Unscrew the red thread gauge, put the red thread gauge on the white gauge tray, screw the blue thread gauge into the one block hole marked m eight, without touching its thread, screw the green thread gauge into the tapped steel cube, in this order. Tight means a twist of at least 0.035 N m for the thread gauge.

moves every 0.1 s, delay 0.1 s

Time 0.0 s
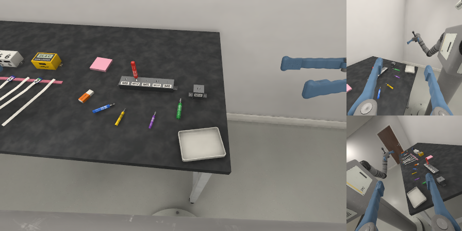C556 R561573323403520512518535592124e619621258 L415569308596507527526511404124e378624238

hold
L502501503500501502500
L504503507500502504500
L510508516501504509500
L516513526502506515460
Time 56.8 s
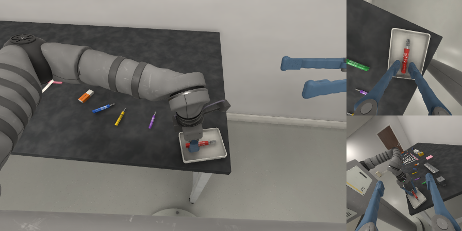C556 R561573323403520512518535592124e619621258 L515641316514599502513501401025e424569330

L500472500
L500479499
hold
L500495500
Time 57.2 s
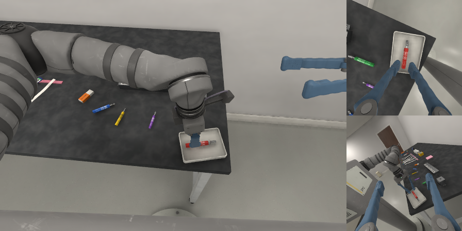C556 R561573323403520512518535592124e619621258 L515633316514599502513501401025e424563330

hold
hold
hold
L497500501499497500500
L494499502498493500500
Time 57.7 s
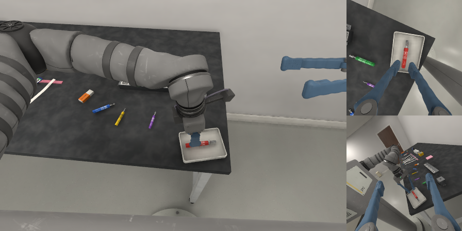C556 R561573323403520512518535592124e619621258 L515632316514599502513500401025e424562330

L487499505497486501500
L481499508496480501500
L474499510495473501500
L469498512494468502500
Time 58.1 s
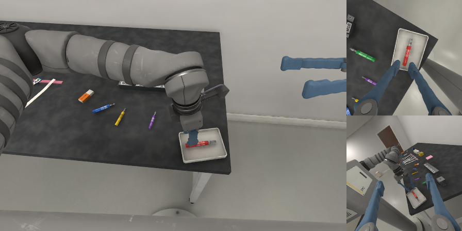C556 R561573323403520512518535592124e619621258 L511632318513599501525498403025e421563330

L466498513493464502500
L465498514493463502503
L465499513493463501500
L466499513493463501500
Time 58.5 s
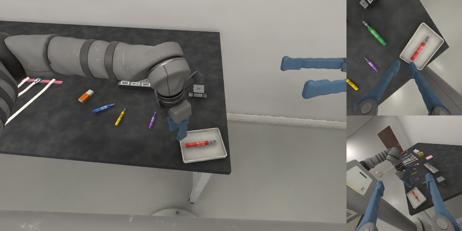C556 R561573323403519512518535592124e619621258 L501631322511599498558492419025e410565327

L466499513494463502500
L466499513494463502500
L466499514494463502500
L466499514494463502500
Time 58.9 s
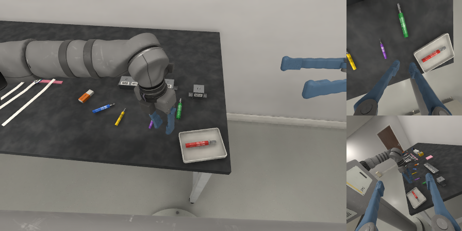C556 R561573323403519512518535592124e619621258 L490631326511599496586488450028e400568322

L466500513495463502500
L467500513495463501500
L467501513495463501500
L467501513495462501500
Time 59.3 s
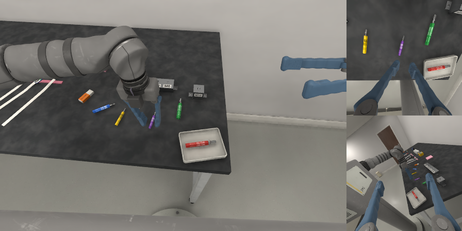C556 R561573323403519512518535592124e619621258 L479630330512599495599487490028e390570316

L467501513496462502500
L467501513496463502500
L467501513496463501500
L467502513496463501500
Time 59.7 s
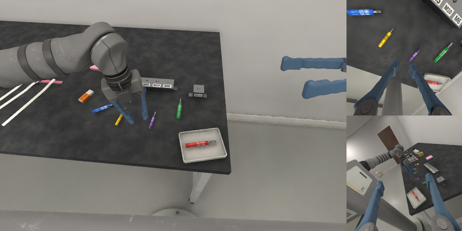C556 R561573323403519512518535592124e619621258 L469631334513599495594489532028e382572310

L467502513496463501500
L468502513496463501500
L468502513497462500500
L468502513497462500500
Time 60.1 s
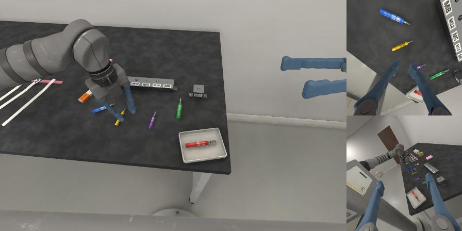C556 R561573323403519512518535592124e619621258 L459631338515599496574492567028e375574303

L468503513497462500500
L468503513497463500500
L468503513497463500500
L468503512497463500500
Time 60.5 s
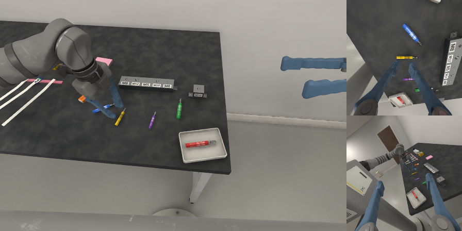C556 R561573323403519512518535592124e619621258 L448632343516599499539495592028e369575297

L468504512497462500500
L468503513498462500500
L469504512498463499500
L470505512499464499500
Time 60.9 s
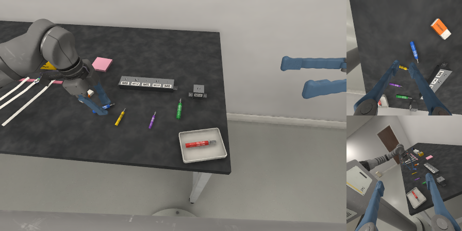C556 R561573323403519512518535592124e619621258 L438633347516599502498498600028e365576290

L474507510499469499500
L478508509499474499500
L485508506499482500500
L491507504499489500500
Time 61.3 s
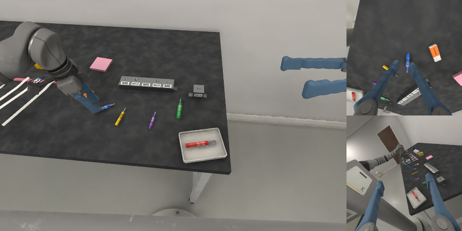C556 R561573323403519512518535592124e619621258 L429635350516599507463500593028e362577285

L496505501
L498503501500498500500
hold
hold
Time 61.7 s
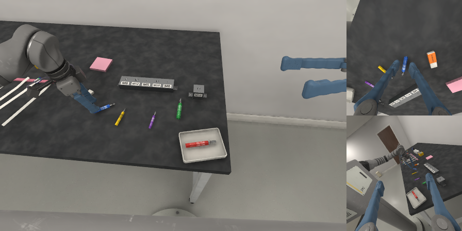C556 R561573323403520512518535592124e619621258 L427637351515599507454501589028e361578284

L500500500
hold
L500501500
L500505500
L499510499
L499516499
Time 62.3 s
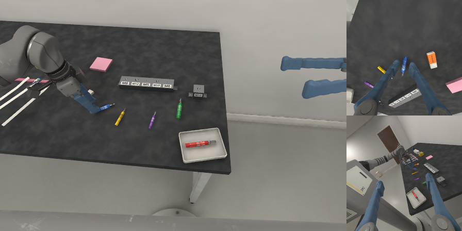C556 R561573323403520512518535592124e619621258 L427638351515599507454500589028e361578284

L499520499500499500500
L500519499
L500516500
L500510500
